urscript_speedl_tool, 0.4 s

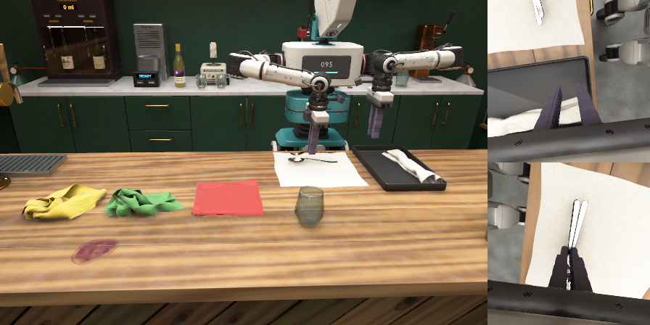R 256 494 1237, -2 99 11, 11 11 -99, 6. L 495 446 1289, -1 100 0, -4 0 100, 28. Base. Camera 1463, 0 40 91, 100 -1 0

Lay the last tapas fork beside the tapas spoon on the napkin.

speedl(in_tool([0.004, 0.008, 0.027, 0.02, 0.00, 0.00]), a=5) # right
rq_move(255) # right
speedl(in_tool([0.000, 0.000, 0.000, 0.00, 0.00, 0.00]), a=5) # left
rq_move(200) # left
set_base([0.000, 0.000, 0.000])
